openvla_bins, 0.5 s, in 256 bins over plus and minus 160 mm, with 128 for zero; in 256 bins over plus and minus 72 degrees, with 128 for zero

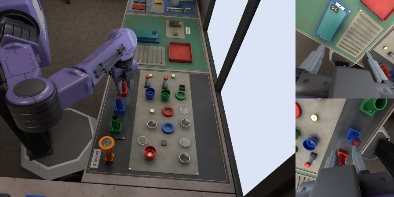R -89 -41 838, -4 66 75, -84 38 -38, 34. L -17 -446 1039, -4 65 75, 35 72 -60, 94. Base. Camera 722, 4 -66 -75

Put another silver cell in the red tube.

179 80 178 128 128 128 93 128 128 128 128 128 128 255 128 128 128
